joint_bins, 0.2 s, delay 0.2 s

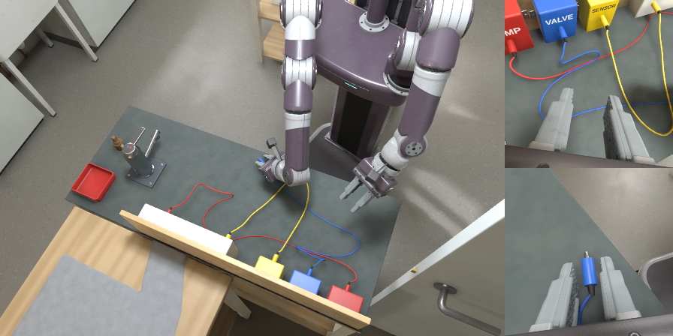R joints -37 68 39 31 150 -79 152, 432 -47 19, -11 -70 -70, -99 15 0, 26. L joints 28 -19 78 93 99 27 45, 435 277 190, 64 -17 -75, -25 -97 0, 34. Torso joints 804. Base. Camera 828 396 1163, -28 -36 -89, -66 75 -9

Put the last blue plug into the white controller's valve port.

128 128 128 128 128 128 128 1 128 128 128 128 128 128 128 93 128 128 128 128
